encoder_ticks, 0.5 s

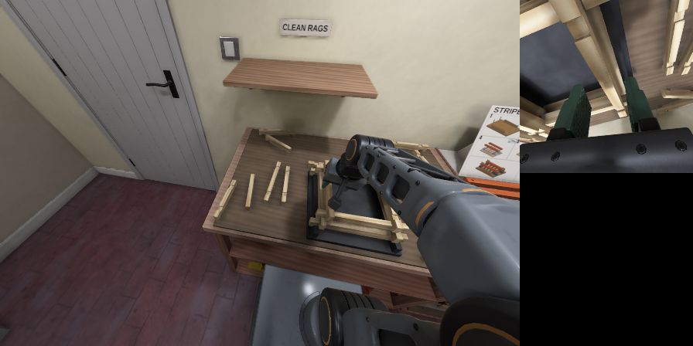R joints -2 -15 127 4 50 8, 395 22 970, 29 6 -96, 12 99 10, 41. Torso joints 372. Base. Camera 17 182 1398, 66 13 -74, 20 -98 0
2026,1883,3499,2095,2619,2134,41,372,0,0,2048

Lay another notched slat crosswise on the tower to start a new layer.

2093,1808,3473,2238,2564,2154,41,372,0,0,2048
